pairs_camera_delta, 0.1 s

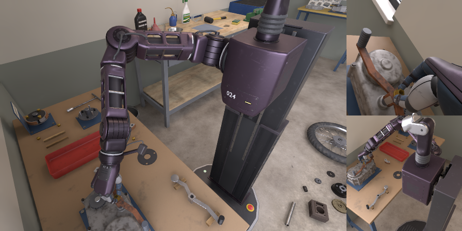R -164 232 525, 6 76 65, -33 63 -70, 3, tips 13 28 104, 14 49 106, 6 38 53, -8 34 48, -18 35 43. Base. Camera 1490, -1 -75 -66

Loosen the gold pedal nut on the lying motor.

position x=+0 y=+0 z=+0 rotation rx=+0.2 ry=+15.4 rz=+13.5 thumb thumb_x=+0 thumb_y=-1 thumb_z=+0 index index_x=-1 index_y=+3 index_z=+0 middle middle_x=+0 middle_y=-1 middle_z=+1 ring ring_x=+0 ring_y=-1 ring_z=+0 little little_x=+0 little_y=-1 little_z=+0 | base forward=+0 left=+0 turn_left=+0.0
